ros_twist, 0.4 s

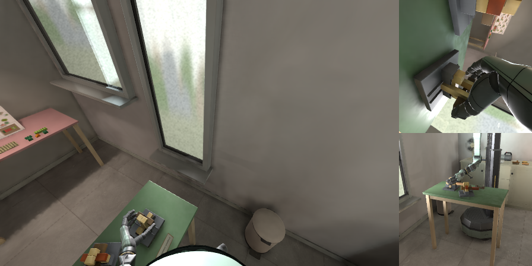R 410 264 845, 78 -45 -43, 44 89 -13, 99, tips 20 2 150, 29 122 149, 5 118 150, -17 129 142. Base. Head -4 40. Camera 115 -5 1683, 76 -5 -64, -6 -100 0

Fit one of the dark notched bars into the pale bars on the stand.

twist: {linear: {x: 0.003, y: 0.000, z: -0.028}, angular: {x: 0.02, y: 0.00, z: -0.02}}
gripper: {position: 0.085}
thumb: {thumb_x: 0.000, thumb_y: 0.000, thumb_z: 0.000}
index: {index_x: 0.000, index_y: 0.000, index_z: 0.000}
middle: {middle_x: 0.000, middle_y: 0.000, middle_z: 0.000}
ring: {ring_x: 0.000, ring_y: 0.000, ring_z: 0.000}
cmd_vel: {linear: {x: 0.000, y: 0.000}, angular: {z: 0.000}}
head: {pan: 0.00, tilt: 0.00}
